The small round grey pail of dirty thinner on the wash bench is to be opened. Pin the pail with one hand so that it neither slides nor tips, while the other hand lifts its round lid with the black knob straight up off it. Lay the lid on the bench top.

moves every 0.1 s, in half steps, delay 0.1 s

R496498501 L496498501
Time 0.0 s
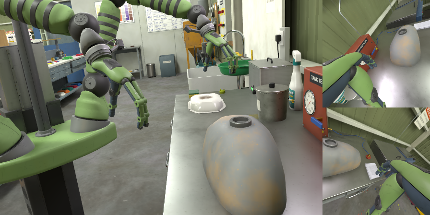C516 R471548420500600500566500424118t515472641i523610644m506610644e363462456 L552545539500600500435500576118t515527641i523390644m506390644e452459586

Lt500501499i500498499
Lt500507496i500491495m500495497
Lt500514492i500483489m500488493
Lt500519486i500482487m500486490
Lt500516488m500485489
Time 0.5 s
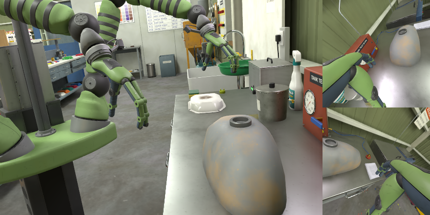C516 R471548420500600500566500424118t515472641i523610644m506610644e363462456 L552546539500600500434500576118t515537636i523378637m506382639e452459586

Li500491493m500490492
Lt500504496i500495496m500490493
Lt500502497
hold
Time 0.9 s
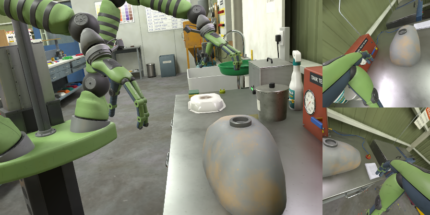C516 R471548420500600500566500424118t515472641i523610644m506610644e363462456 L552546539500600500434500576118t515550625i523366627m506368628e452459586

L502500508494496499500m500499499
L508506519486488501500
L517512531478480501500
L521518538470474503500
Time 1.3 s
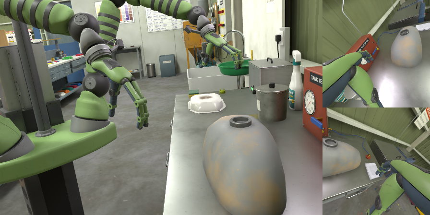C516 R471548420500600500566500424118t515472641i523610644m506610644e363462456 L553546540500600495432503573118t515551624i523366627m506366627e452459586

L524520544466470504500
L525522548464468504500
L525522548464468502500
L525524548464468502500
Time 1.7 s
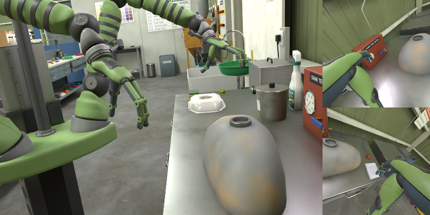C516 R471548420500600500566500424118t515472641i523610644m506610644e363462456 L557550546500597476420514559118t515551624i523366627m506366627e453459587

L525522546464468502500
L525524548464468504500
L525524546464470504500
L525524546464470502500
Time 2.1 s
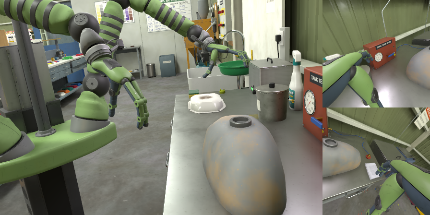C516 R471548420500600500566500424118t515472641i523610644m506610644e363462456 L562554553504590456411523539118t515551624i523366627m506366627e457461587

L525524546464468502500
L523524546464468502500
L523526546464468504500
L522526544464468504500
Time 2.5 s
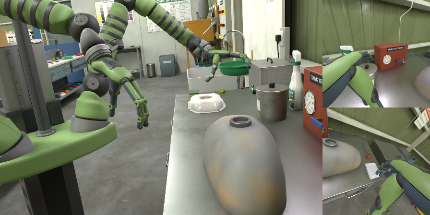C516 R471548420500600500566500424118t515472641i523610644m506610644e363462456 L567558560513579440405528516118t515551624i523366627m506366627e462464588

L523528540464468502500
L525528537464468502500
L528532535464468502500
L534534531464468504500
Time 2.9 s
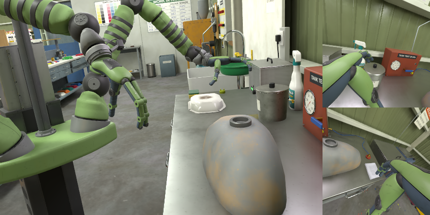C516 R471548420500600500566500424118t515472641i523610644m506610644e363462456 L572562566524565428404527493118t515551624i523366627m506366627e469468590

L536538525464470504500
L539540520464470504500
L540542513464468502500
L543544511464468502500
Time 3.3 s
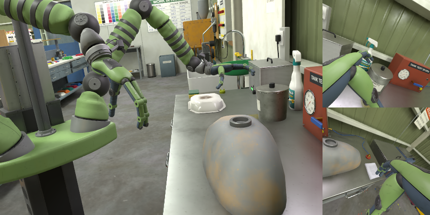C516 R471548420500600500566500424118t515472641i523610644m506610644e363462456 L579568570536550421407521471118t515551624i523366627m506366627e478474591

L546548506464468502500
L551550501464468504500
L551552497466470504500
L548548493470472503500
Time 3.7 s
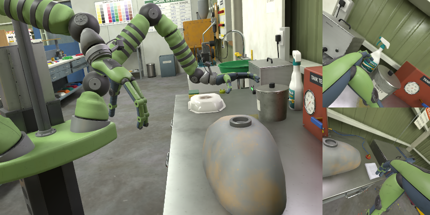C516 R471548420500600500566500424118t515472641i523610644m506610644e363462456 L589575571550533420414510451118t515551624i523366627m506366627e488483590

L541540493476476501500
L533530490480482501500
L521520493486488501500
hold
